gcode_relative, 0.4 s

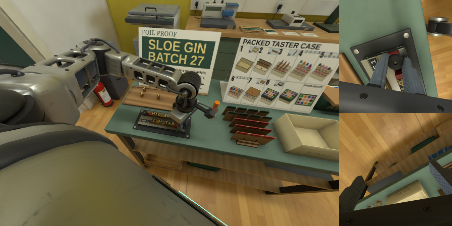R 286 -339 256, 0 0 -100, 0 100 0, 110. L 352 127 41, 0 0 -100, -98 19 0, 24. Base. Head 31 52. Camera 104 39 454, 53 32 -79, 52 -85 0

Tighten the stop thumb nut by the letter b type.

T2 G91 G1 X0.0 Y0.0 Z-0.3 A0.0 B0.1 C-50.9 S0.0
